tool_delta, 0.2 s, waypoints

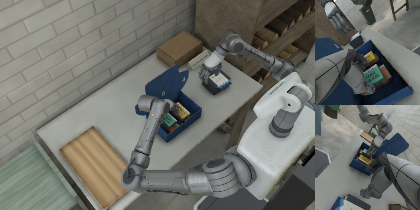R 232 1197 1048, 0 100 0, -84 0 -54, 60, tips 12 13 134, 24 89 135, 6 89 135, -12 90 131. L 1 1296 867, 0 100 0, -76 0 -65, 64, tips 12 -10 134, 25 -91 136, 7 -91 135, -11 -91 131. Base. Camera 2173, -4 81 59, 100 4 0

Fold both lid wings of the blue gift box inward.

R500499474500500500500t500500501i500499501m500500500r500500500 L500500475500500500499t500500500i500499500m500500500r500500500 B500500500
